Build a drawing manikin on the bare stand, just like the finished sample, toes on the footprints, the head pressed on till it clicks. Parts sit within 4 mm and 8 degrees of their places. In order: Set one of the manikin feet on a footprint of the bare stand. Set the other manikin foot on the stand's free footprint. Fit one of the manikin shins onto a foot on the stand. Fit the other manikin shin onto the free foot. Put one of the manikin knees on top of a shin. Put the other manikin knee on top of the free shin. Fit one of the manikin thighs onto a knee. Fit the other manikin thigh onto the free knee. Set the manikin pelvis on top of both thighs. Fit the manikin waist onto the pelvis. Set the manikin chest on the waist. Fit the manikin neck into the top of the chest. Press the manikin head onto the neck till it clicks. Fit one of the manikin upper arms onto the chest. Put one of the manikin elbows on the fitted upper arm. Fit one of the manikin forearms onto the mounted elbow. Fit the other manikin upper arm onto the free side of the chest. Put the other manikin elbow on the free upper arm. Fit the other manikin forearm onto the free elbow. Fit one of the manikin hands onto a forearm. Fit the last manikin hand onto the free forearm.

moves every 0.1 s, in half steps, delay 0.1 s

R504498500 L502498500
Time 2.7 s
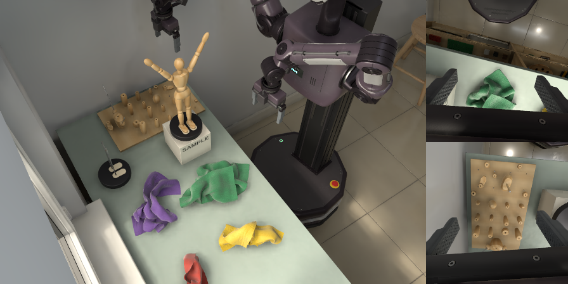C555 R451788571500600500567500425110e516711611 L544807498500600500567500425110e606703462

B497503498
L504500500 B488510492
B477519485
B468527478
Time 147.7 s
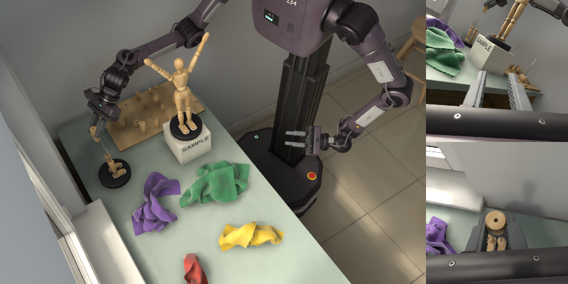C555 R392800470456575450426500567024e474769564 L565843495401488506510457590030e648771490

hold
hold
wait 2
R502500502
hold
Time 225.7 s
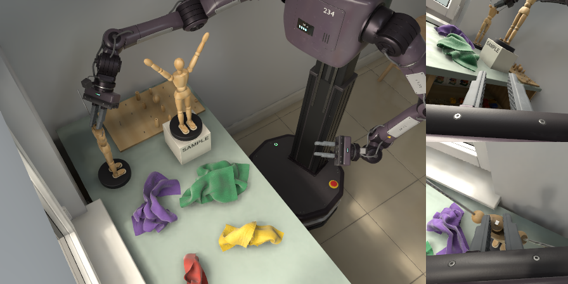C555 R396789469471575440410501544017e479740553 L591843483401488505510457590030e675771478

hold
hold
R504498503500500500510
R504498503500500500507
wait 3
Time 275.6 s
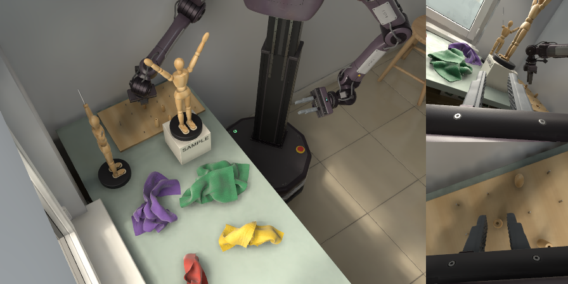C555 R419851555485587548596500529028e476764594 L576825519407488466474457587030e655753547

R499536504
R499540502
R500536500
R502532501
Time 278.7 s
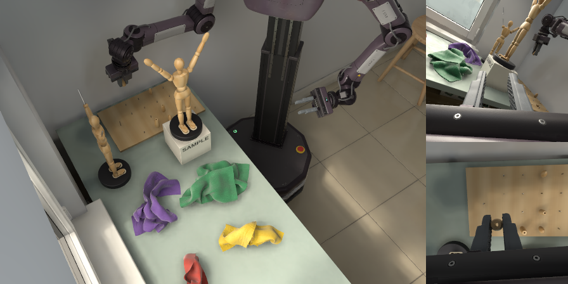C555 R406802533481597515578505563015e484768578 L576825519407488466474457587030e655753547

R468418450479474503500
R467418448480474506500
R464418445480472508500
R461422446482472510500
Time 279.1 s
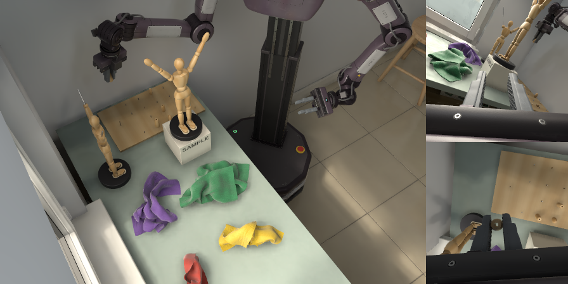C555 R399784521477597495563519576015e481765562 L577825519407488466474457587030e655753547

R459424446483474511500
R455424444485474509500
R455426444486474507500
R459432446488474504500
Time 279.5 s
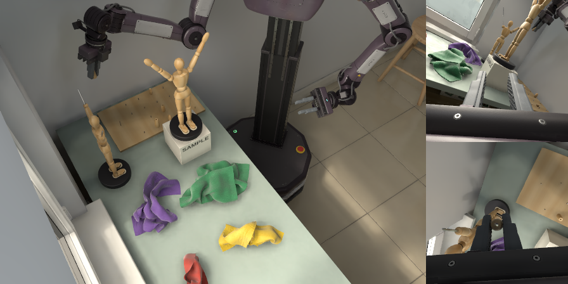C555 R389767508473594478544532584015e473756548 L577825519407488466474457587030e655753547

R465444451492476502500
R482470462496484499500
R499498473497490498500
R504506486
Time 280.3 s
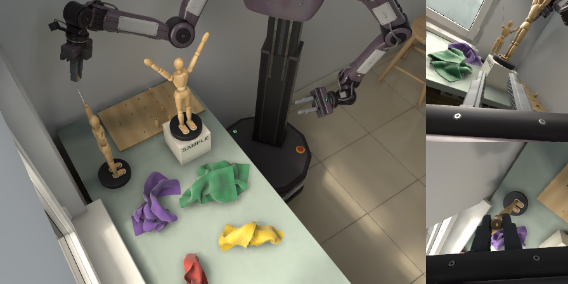C555 R383759497478592468530537588015e467749542 L576825519407488466474457587030e655753547

R496508495
R493518493497500501500
R496520492
R501518491
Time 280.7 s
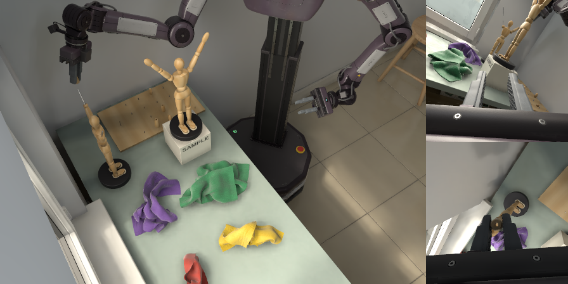C555 R382762495478592467530538588015e466750543 L576825519407488466474457587030e655753547

R504514493499502502500
R507510497
R507506497
R505508496
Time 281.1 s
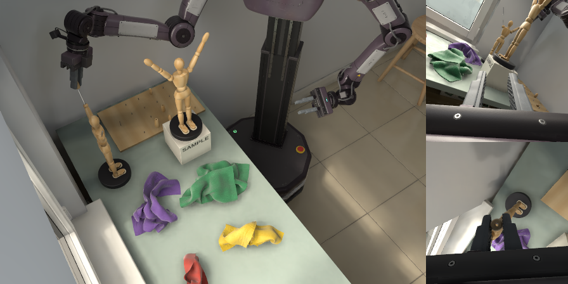C555 R382765494477592467530539587015e467751545 L576825519407488466474457587030e655753547

R505510496
R505508496
hold
hold
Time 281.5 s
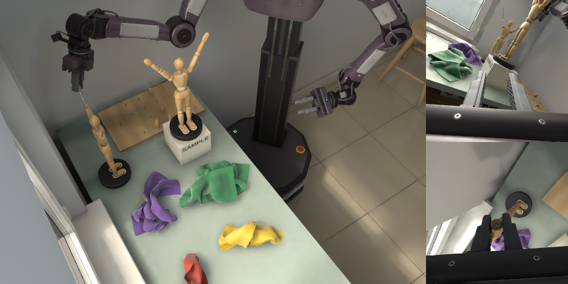C555 R383767493477592467530539587015e467752546 L576825519407488466474457587030e655753547

hold
hold
hold
R503496502
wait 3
R506512494
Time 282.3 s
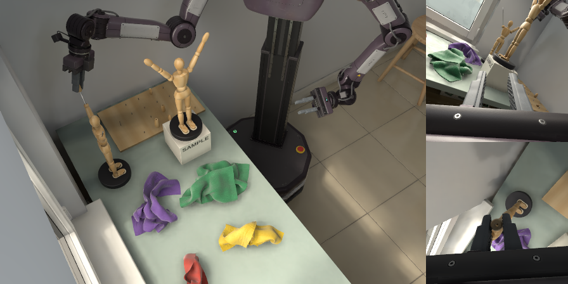C555 R383767493477592467530539587015e468752546 L576825519407488466474457587030e655753547

R512528486
R514536483
R513534484
R510524488
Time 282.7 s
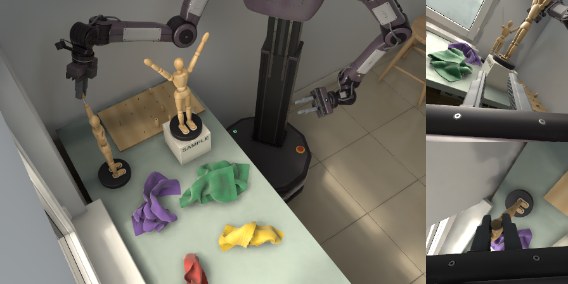C555 R385775489477592467530539587015e469754549 L576825519407488466474457587030e655753547

R507514493
R504506498
hold
hold
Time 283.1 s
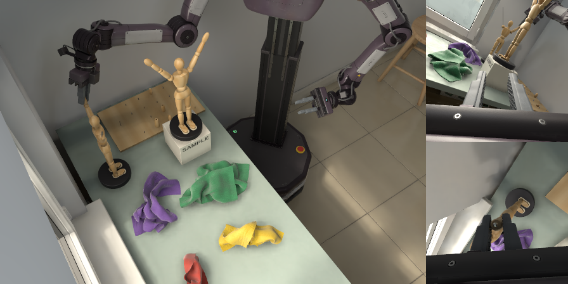C555 R386777488477592467530539587015e469755550 L576825519407488466474457587030e655753547

hold
R503496502500500500510
R503496502500500500508
hold
hold
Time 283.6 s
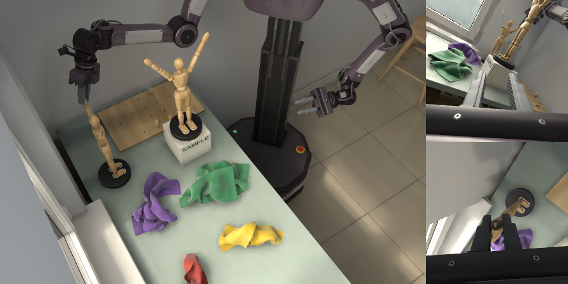C555 R386777488477592467530539587015e469755549 L576825519407488466474457587030e655753547

hold
hold
R497488508
R492470516
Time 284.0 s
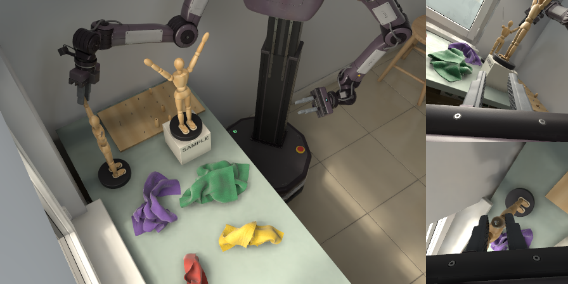C555 R386776488477592467530539587023e469755549 L576825519407488466474457587030e655753547

R486448529
R480426542
R473414542499496504500
R466416533498488513500
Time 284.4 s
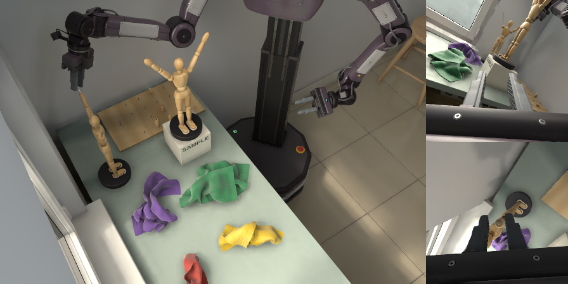C555 R382764495477591467530539587023e467751545 L576825519407488466474457587030e655753547

R463426524500484522500
R465442510500480526500
R468454498500478529500
R474460492500478529500
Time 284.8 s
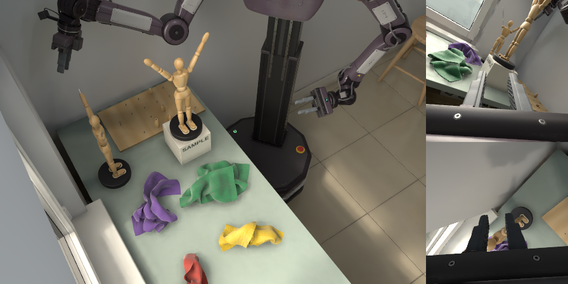C555 R373749498467586462511543590023e462746542 L576825519407488466474457587030e655753547

R483466489500476529500
R490470486500476529500
R496472481501476527500
R503474478501476527500
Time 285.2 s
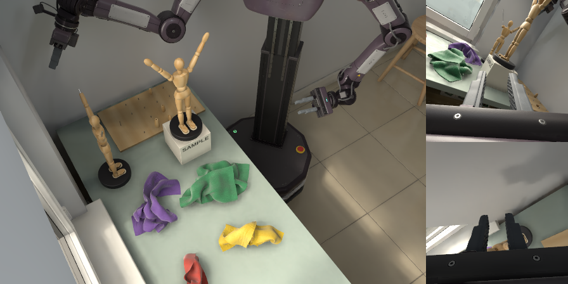C555 R369742495456578456485542590023e459746545 L576825519407488466474457587030e655753547

R510478473500476529508
R517482470501474527500
R524486468500474526500
R529490464500474526500e509522527
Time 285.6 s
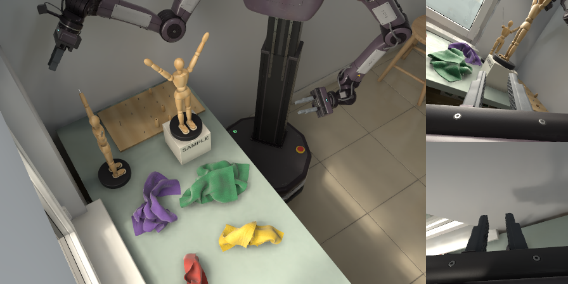C555 R371738488449569448460535585030e459748549 L576825519407488466474457587030e655753547

R535496461500474526500e510524533
R541500455500474526500e507524540
R548508453498474525500
R556518451498474525500
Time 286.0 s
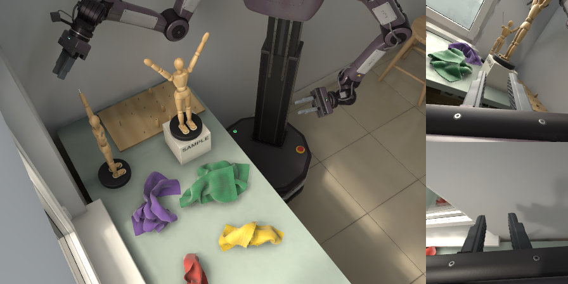C555 R381738477448557436435523573031e461754559 L576825519407488466474457587030e655753547

R558526455499476523500
R553528463497480519500e514520548
R540522476497486512500
R521510490
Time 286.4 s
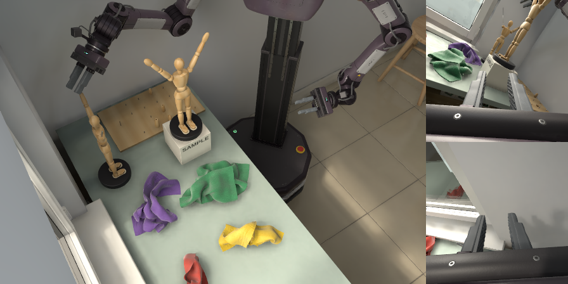C555 R391744469451550429423514563031e463758568 L576825519407488466474457587030e655753547

R506500499
hold
hold
hold
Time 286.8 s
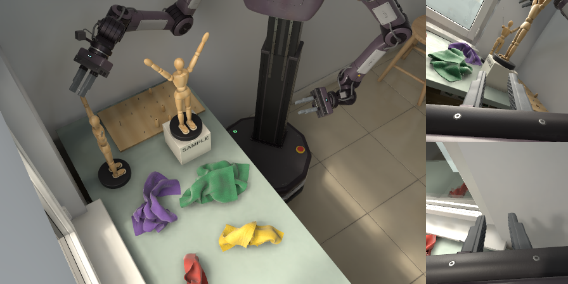C555 R392745468451549428422513562031e464759570 L576825519407488466474457587030e655753547

B500501499
B502503490
B505507474
B508511457
B510514445
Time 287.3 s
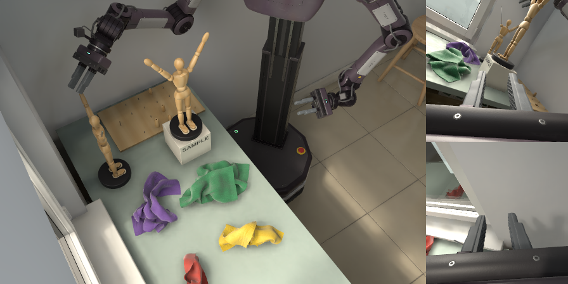C555 R389745473448549430425513564031e465759572 L575825517405488470477457588030e655753542

B511515440
B510515442
B509513450
B506509463
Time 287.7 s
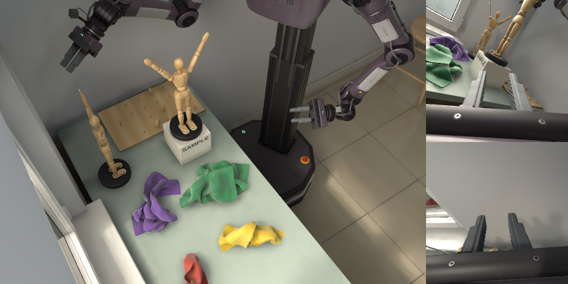C555 R378745498437549440437513577031e469759582 L569825508402488487493457590030e651753519

B503505480
hold
hold
hold
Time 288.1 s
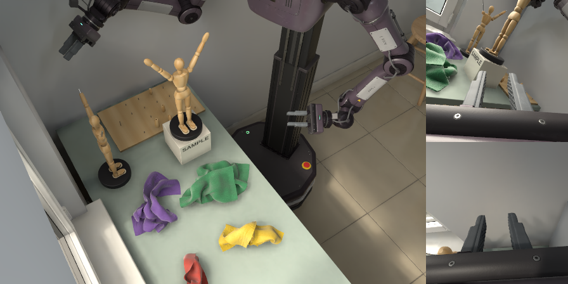C555 R375745509433549444443513581031e472759587 L566825505401488494500457590030e649753510

hold
hold
R519516485501496504500
R536536471502490507500
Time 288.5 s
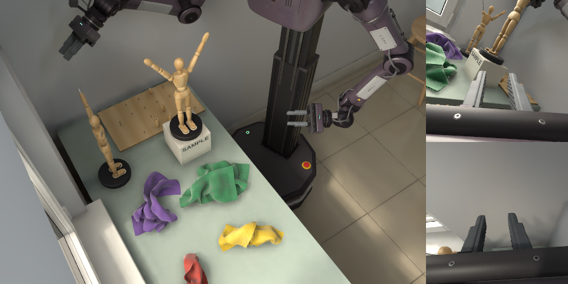C555 R375745508433548444442513581031e473759588 L566825506401488494500457590030e649753510

R548556465504488507500
R559568466504488507500e537516536
R563580473503490505500e543518536
R562586481503494503500e541514536
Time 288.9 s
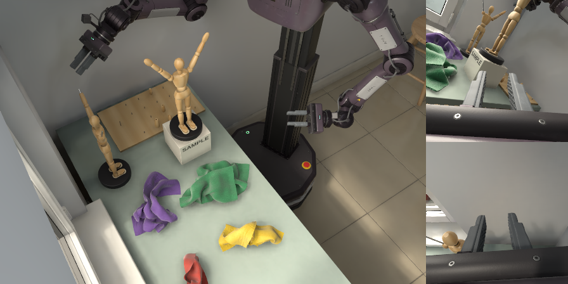C555 R386759501435547440435507576031e480763596 L566825506401488494500457590030e649753510

R561588491504496499500e542510534
R560588502505498497500e541508531
R559590512506500495500e540508533
R557590519506502495500e539506531
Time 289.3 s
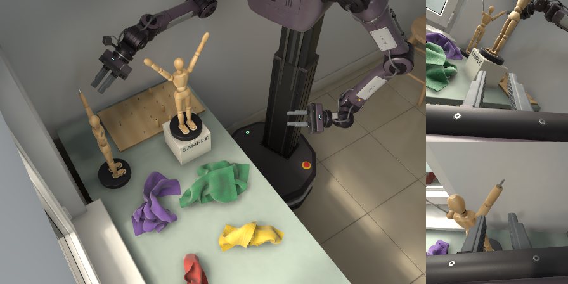C555 R397776499437549440433505574031e487764602 L566825506401488494500457590030e649753510

R555586525506504495500e526496539
R556586530506504495500e514488544
R556586536506506495500
R555586540506506495500
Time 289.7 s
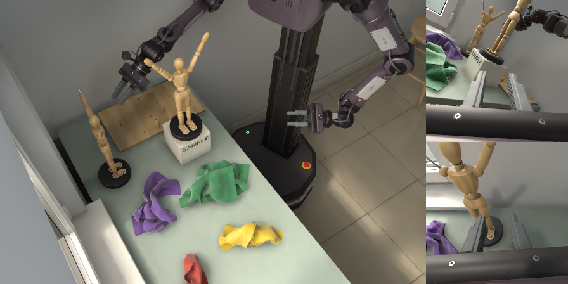C555 R411799505438555444435504576031e495763613 L566825506401488494500457590030e649753510

R554584542507506496500
R554582544507506496500e513492527
R551582547506508495500e511490526
R547582550506508495500e524496516
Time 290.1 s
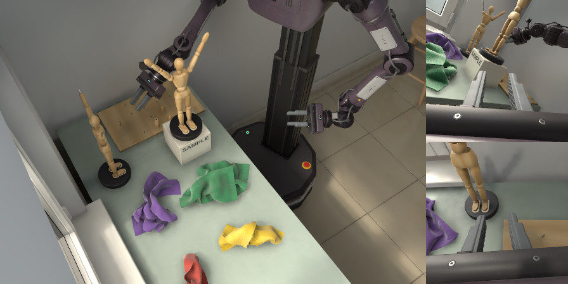C555 R423818514437559450439502579031e500762619 L566825506401488494500457590030e649753510

R545582551507510496500
R539578550507510498500
R528562538502508499500
R516544524502506499500
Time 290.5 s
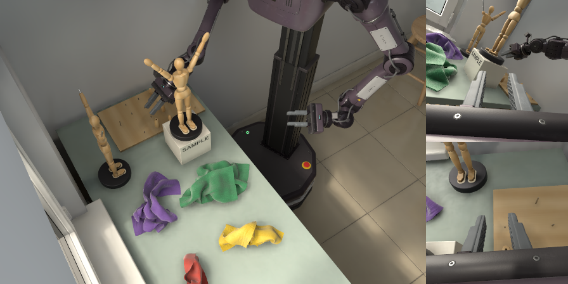C555 R432834524435563457445500583031e505762619 L566825506401488494500457590030e649753510

R507522511
R501506504
hold
hold
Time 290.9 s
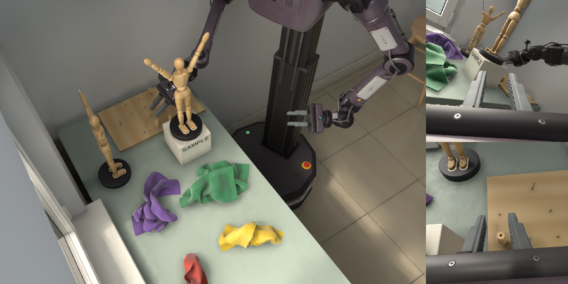C555 R434840527435564459447500585031e506763619 L566825506401488494500457590030e649753510

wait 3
R499500502
hold
hold
R499498502
hold
R499510502
R498528501
R498548501
